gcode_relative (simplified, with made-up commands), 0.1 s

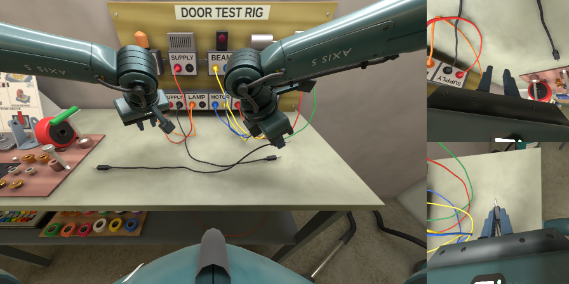R 401 -167 97, 16 -56 -81, -97 -23 -3, 11. L 482 199 96, 47 34 -82, -59 81 0, 24. Base. Head 0 40. Camera 114 0 334, 77 0 -64, 0 -100 0

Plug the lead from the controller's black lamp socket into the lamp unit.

T1 G91 G1 X1.9 Y17.4 Z12.9 A0.3 B-0.5 C4.2 S0.4
T2 G91 G1 X-13.5 Y12.7 Z-1.0 A0.0 B0.1 C4.1 S24.3
